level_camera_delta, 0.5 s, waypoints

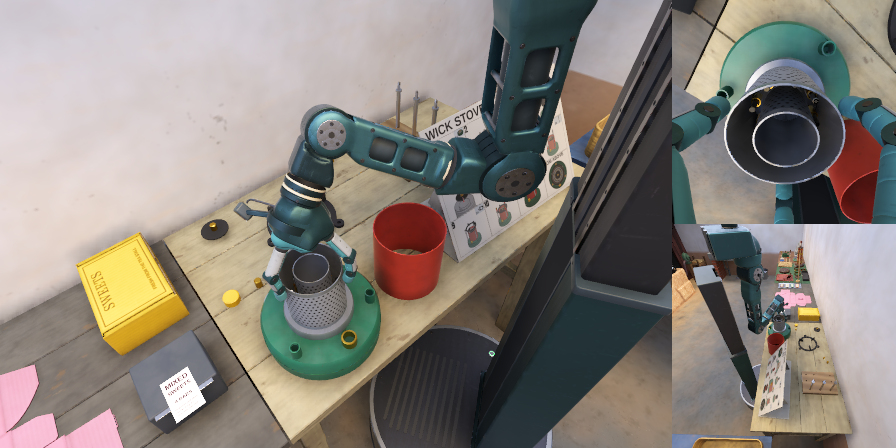R -88 520 398, 0 100 0, 71 0 71, 111, tips 0 -64 153, 56 32 152, -54 31 153. Base. Camera 707, -6 72 69, 100 9 0

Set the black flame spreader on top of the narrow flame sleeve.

R494469506500497499515t500493500i506503500m492504500 B500500500
